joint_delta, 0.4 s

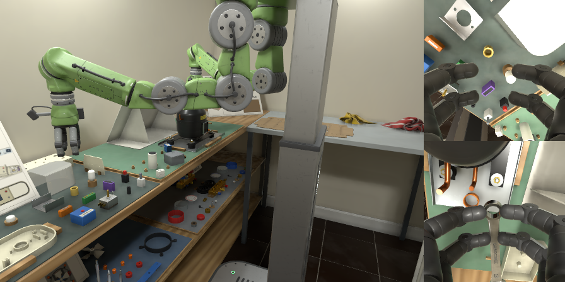R joints 25 -9 85 40 114 158 77, 479 -368 988, 0 5 -100, 99 17 1, 13, tips 18 -15 130, 18 14 130, -18 11 130, -18 -12 130. L joints 26 -5 79 37 126 143 -126, 495 389 952, 1 -2 -100, 71 -71 3, 35, tips 18 26 131, 18 -25 131, -18 -26 131, -18 25 130. Torso joints 727. Base. Camera -211 956 1248, 39 -87 -29, -91 -41 2

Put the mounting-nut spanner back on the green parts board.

R625525465465566411290487t501509494i502485491m502485490r502515492 L499500500500500500501501t500500500i500500500m500500500r500500501 B500500500
